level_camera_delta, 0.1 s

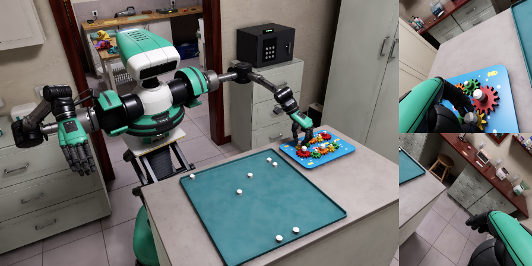R -393 517 722, -1 100 0, 50 0 -87, 96, tips 15 -12 123, 21 106 124, 4 106 125, -13 107 122, -28 104 102. L 401 735 1076, 0 100 0, -79 0 61, 13, tips 16 -31 124, 24 -58 125, 6 -59 125, -10 -42 57, -22 -41 52. Base. Camera 1665, -4 52 85, 100 7 0

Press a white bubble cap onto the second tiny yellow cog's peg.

R500500500 L500502500500500500487t501490497i499505498m500503499r500500500l500500500 B500500500
